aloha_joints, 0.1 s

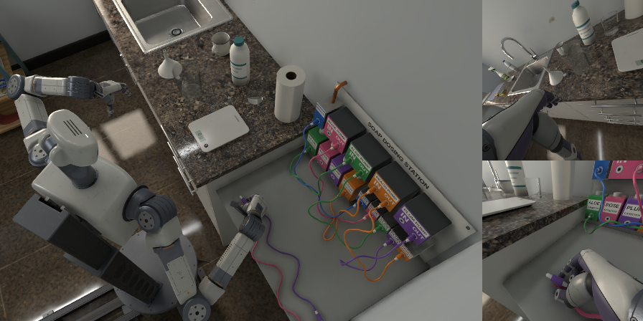R joints -41 34 44 126 78 -61 14, 342 -388 25, 14 57 -81, 97 -25 0, 10, tips 14 27 125, 16 62 126, 6 44 71, -10 41 62, -21 40 57. L joints 93 60 -60 140 80 -103 75, 402 198 272, 0 0 -100, -100 0 0, 96, tips 15 12 123, 21 -106 124, 4 -106 125, -13 -107 122, -28 -104 102. Torso joints 632. Base. Camera -152 -688 1375, 42 26 -87, 47 -88 -4
[1.625, 1.043, -1.042, 2.442, 1.388, -1.790, 1.302, 1.00, 0.015, 0.012, 0.123, 0.021, -0.106, 0.124, 0.004, -0.106, 0.125, -0.013, -0.107, 0.122, -0.028, -0.104, 0.102, -0.711, 0.585, 0.765, 2.203, 1.362, -1.068, 0.251, 0.11, 0.014, 0.027, 0.125, 0.016, 0.062, 0.126, 0.006, 0.044, 0.071, -0.010, 0.041, 0.062, -0.021, 0.040, 0.057, 0.632, 0.000, 0.000, 0.000]

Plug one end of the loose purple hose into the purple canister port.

[1.625, 1.043, -1.042, 2.442, 1.387, -1.790, 1.302, 1.00, 0.015, 0.012, 0.123, 0.021, -0.106, 0.124, 0.004, -0.106, 0.125, -0.013, -0.107, 0.122, -0.028, -0.104, 0.102, -0.712, 0.585, 0.767, 2.205, 1.363, -1.069, 0.251, 0.09, 0.015, 0.030, 0.125, 0.015, 0.064, 0.126, 0.006, 0.044, 0.073, -0.010, 0.041, 0.064, -0.021, 0.040, 0.059, 0.632, 0.000, 0.000, 0.000]
